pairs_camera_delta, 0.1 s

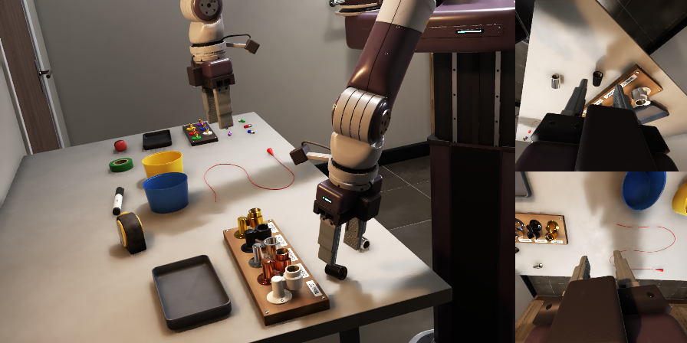R -76 -106 1148, 13 93 35, -47 -25 84, 46. L 127 116 878, -5 86 51, -74 31 -60, 49. Camera 1394, -13 -93 -35

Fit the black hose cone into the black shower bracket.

R: position x=+0 y=+1 z=-1 | L: position x=+1 y=-1 z=-1
